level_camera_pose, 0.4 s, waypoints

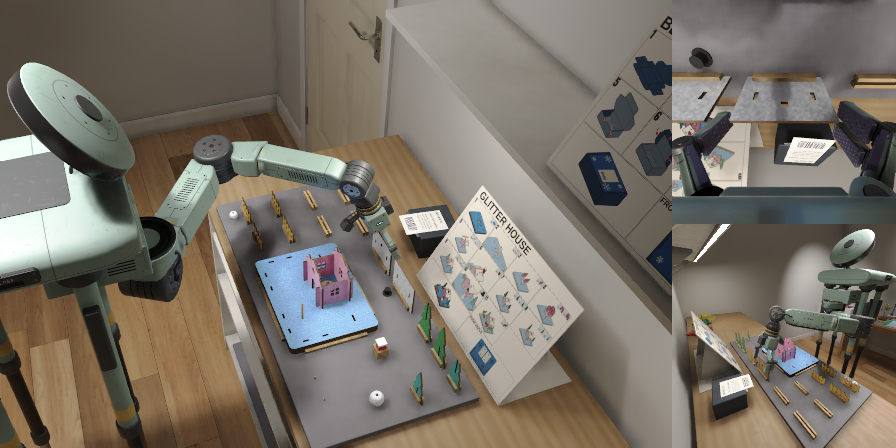R 153 1317 1385, 35 93 14, -36 0 93, 119. Base. Camera 1405, 1 67 74, 100 -2 0
R538829596535593514464500593119 B500500500

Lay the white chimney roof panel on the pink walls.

R538834596535593514464500593099
